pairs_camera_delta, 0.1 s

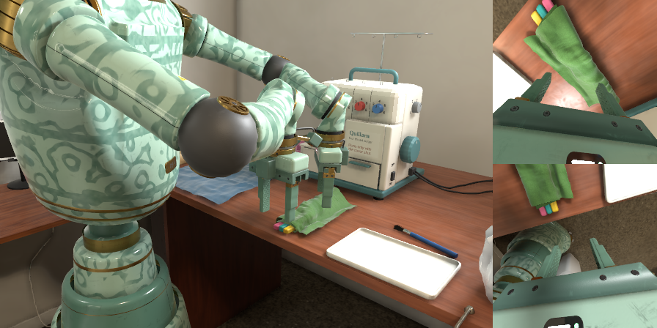R 60 91 792, 0 96 29, 69 21 -69, 56. L 182 70 941, -1 95 32, 7 -32 95, 85. Base. Camera 416, 0 -95 -31

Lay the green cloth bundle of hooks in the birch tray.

R: position x=+1 y=+1 z=+16 rotation rx=+0.4 ry=-0.4 rz=-0.4 | L: position x=+5 y=+1 z=+0 rotation rx=-0.6 ry=+8.1 rz=+2.5
